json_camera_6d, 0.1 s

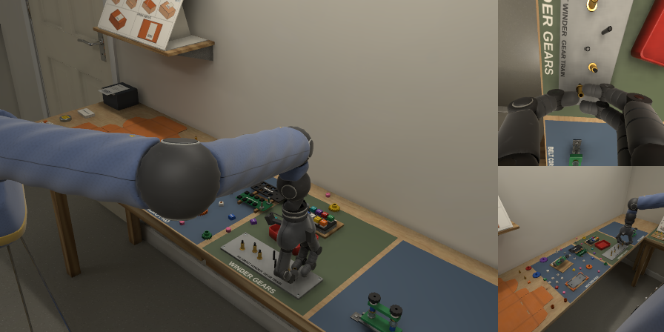R 122 270 1300, 8 87 48, 66 -41 64, 1, tips 0 -14 158, 15 11 160, -15 8 159. Base. Camera 1699, 1 -87 -49
{"arm": {"position": [0.122, 0.270, 1.300], "rotation": [-0.751, -0.265, 0.605, 0.656, -0.409, 0.635], "gripper": 0.001, "thumb": [0.000, -0.014, 0.158], "index": [0.015, 0.011, 0.160], "middle": [-0.015, 0.008, 0.159]}, "base": [0.000, 0.000, 0.000]}

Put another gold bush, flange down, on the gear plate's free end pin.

{"arm": {"position": [0.121, 0.280, 1.305], "rotation": [-0.751, -0.265, 0.605, 0.655, -0.410, 0.634], "gripper": 0.000, "thumb": [0.000, -0.011, 0.157], "index": [0.015, 0.009, 0.159], "middle": [-0.015, 0.009, 0.159]}, "base": [0.000, 0.000, 0.000]}
